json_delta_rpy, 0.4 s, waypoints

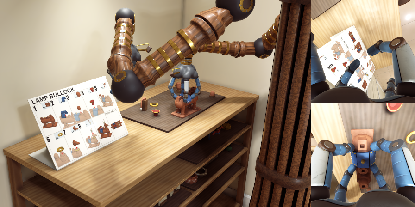R 575 -69 974, 1 0 -100, 76 -65 1, 64, tips 0 -44 179, 43 -5 178, 0 40 177, -42 1 178. L 536 349 1141, 0 0 -100, -87 -50 0, 33, tips 0 28 163, 146 0 157, 0 -25 163, -140 0 162. Base. Camera -652 1270 1654, 68 -63 -37, -67 -74 2

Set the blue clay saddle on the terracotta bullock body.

{"right": {"position": {"x": -0.3, "y": -3.8, "z": 33.3}, "rotation": {"roll": -0.1, "pitch": 0.1, "yaw": -0.1}, "grip": 0.36, "thumb": {"thumb_x": 0.0, "thumb_y": -2.0, "thumb_z": -1.0}, "index": {"index_x": 3.0, "index_y": 2.7, "index_z": -0.9}, "middle": {"middle_x": 0.0, "middle_y": 4.0, "middle_z": 0.0}, "ring": {"ring_x": -2.3, "ring_y": -1.0, "ring_z": 0.0}}, "left": {"position": {"x": -0.2, "y": 0.0, "z": 0.2}, "grip": 0.12, "thumb": {"thumb_x": 0.0, "thumb_y": -5.3, "thumb_z": -2.4}, "index": {"index_x": -4.3, "index_y": 0.0, "index_z": 4.3}, "middle": {"middle_x": 0.0, "middle_y": 6.6, "middle_z": -3.6}, "ring": {"ring_x": -3.3, "ring_y": 0.0, "ring_z": -3.1}}}
